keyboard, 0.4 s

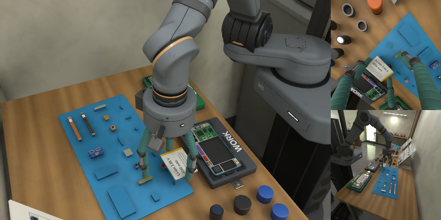R 6 591 467, -1 100 -1, -90 -1 -44, 91. Base. Camera 648, 0 67 74, 100 0 0

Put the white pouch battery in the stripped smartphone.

> d75 f8 w47 e2 x2
